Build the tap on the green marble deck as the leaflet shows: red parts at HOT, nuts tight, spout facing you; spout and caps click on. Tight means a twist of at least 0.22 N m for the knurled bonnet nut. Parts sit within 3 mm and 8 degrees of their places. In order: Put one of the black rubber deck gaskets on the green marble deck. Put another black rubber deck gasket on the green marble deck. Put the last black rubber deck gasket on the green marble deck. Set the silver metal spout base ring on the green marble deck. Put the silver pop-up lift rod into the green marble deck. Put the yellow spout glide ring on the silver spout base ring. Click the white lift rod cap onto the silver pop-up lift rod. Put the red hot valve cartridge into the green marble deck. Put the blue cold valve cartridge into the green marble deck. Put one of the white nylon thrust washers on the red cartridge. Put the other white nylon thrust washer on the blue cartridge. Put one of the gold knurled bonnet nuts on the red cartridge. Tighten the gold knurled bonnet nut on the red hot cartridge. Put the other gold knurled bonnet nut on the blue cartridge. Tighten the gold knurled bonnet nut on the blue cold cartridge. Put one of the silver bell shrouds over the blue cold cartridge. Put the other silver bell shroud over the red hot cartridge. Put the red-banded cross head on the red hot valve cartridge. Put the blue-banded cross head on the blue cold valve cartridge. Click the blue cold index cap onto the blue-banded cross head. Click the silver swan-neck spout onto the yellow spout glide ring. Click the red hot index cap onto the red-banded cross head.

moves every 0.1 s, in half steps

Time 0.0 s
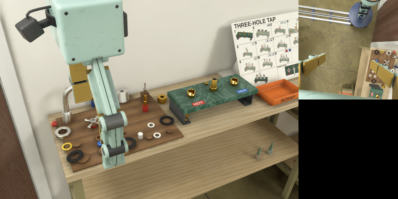C535 R475588350500600500458500591176e385428335

hold
R499502506
R496504519501500498500
R493508540502500497500
R488512560503500495500
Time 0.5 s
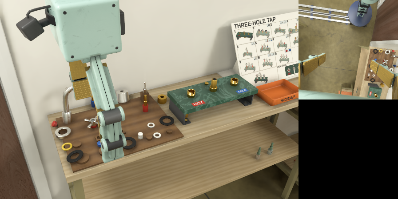C535 R475589355501600501458500591176e385428336

R486518580502500492500
R481520596502500492500
R480520604505500491500
R480522604507498492500
R480522602508498491500
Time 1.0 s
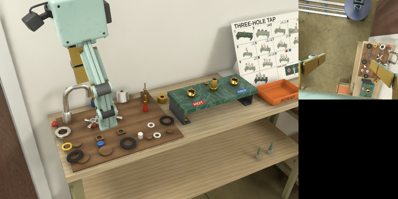C535 R469595382509600502458502591176e383428348

R481522603508500491500
R479522603508500491500
R480524604509500493500
R481526603509498493500
R482528601508498491500
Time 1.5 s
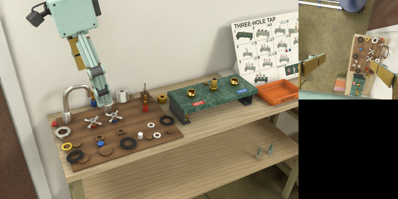C535 R464601410516598506458502591176e381431362

R481534600508498491500
R481538600508498491500
R482544598509500493500
R480546597509500493500
R483546597508498491500
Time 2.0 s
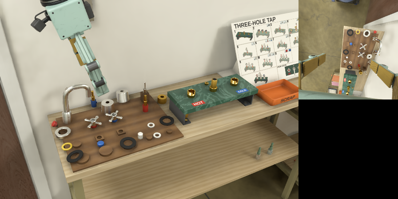C535 R459612436523597509459501591176e382437379

R482546594508498491500
R482544589507498492500
R486542580507498492500
R490530561
R493518540505500496500
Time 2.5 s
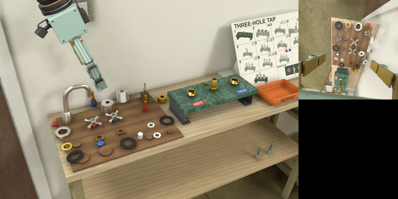C535 R455622456529595512458501591176e382446395

R496510519
R499506506
hold
hold
R500498500
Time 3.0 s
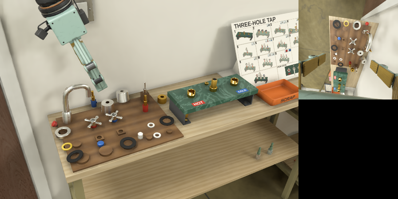C535 R455623458530595513458500591176e382447397

R498492499
R498488499
R507488500499498502500
R522496502
R545516506499496506500
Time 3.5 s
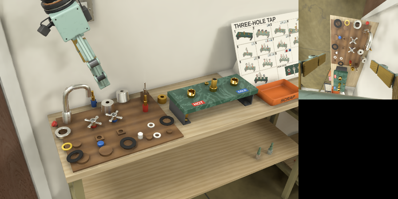C535 R458621458528595513457501590176e383446396

R563536511498494508460
R581552515497494510460
R586558516495494509460
R590560516496492507460
R592562517499492506460
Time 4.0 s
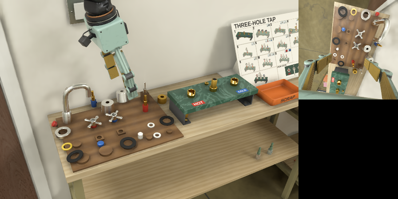C535 R479635463518598510451500587131e402463402

R592562517500494504460
R590562516498494503460
R590562516497492505460
R590562516497492505473
R586564516498494503500
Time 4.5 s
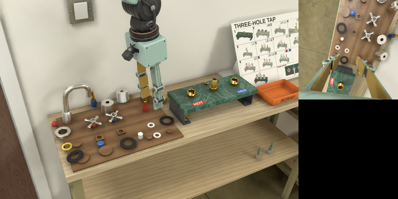C535 R504652467508599506445500584070e422489407

R577562515499494502500
R560556512500496500500
R543548509499498497500
R523534504
R509520501
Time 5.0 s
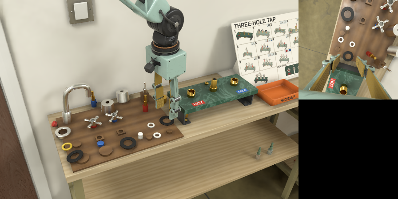C535 R515665470506600504443500582070e433510410

R503506499
R500502500
hold
hold
R500504500
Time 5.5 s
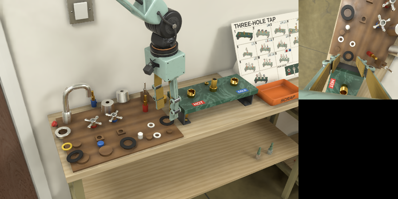C535 R516665470507600505443500582070e433510410

R500512500
R500524500
R500534500
R502536501
R502530504
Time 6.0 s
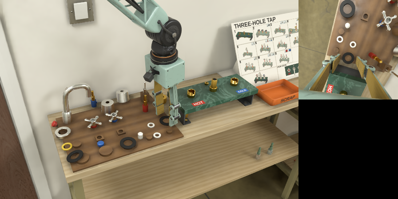C535 R516672470507600505443500582070e434515411

R502518501
R500512500
hold
R500502500
hold
R500502500500500500490
R500502500500500500490
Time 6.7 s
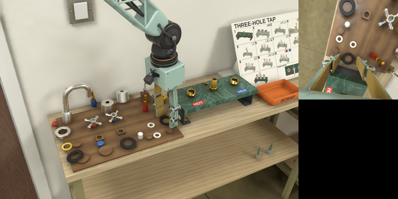C535 R516674470507600505443500582070e435516412

R500502500500500500490
hold
R500502500500500500486
hold
hold
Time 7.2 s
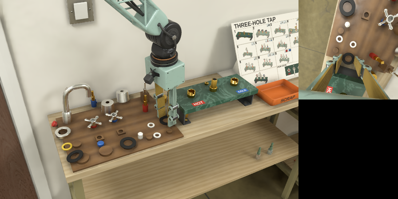C535 R516674470507600505443500582052e435516412

hold
R500506500
R500506500500500500495
hold
hold
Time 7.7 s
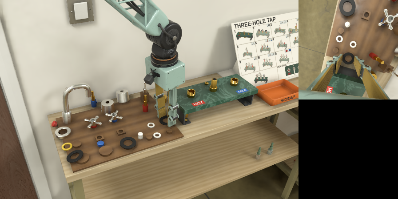C535 R516674470507600506443499582050e435516411

R500498500
R500486500
R499462502
R499440502
R503440502
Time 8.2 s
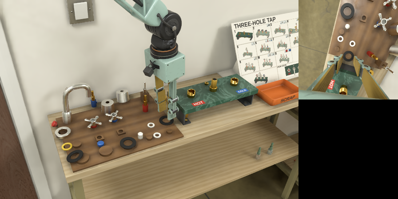C535 R516664470508600505443500582046e433511410

R504468500500500500500
R502498501
hold
hold
R500504500499500502524
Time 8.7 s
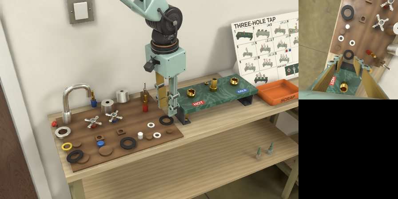C535 R516663470508600505443500582046e432509410

R500506500497500505500
R499510502496500507500
R499512502493500508500
R499512502493500508500
R499510502496500507500
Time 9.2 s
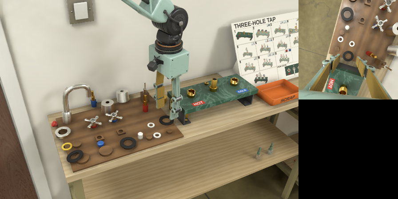C535 R516665471502600501443500582070e434516412

R498506499498500503500
hold
hold
hold
R500506500
R500516500
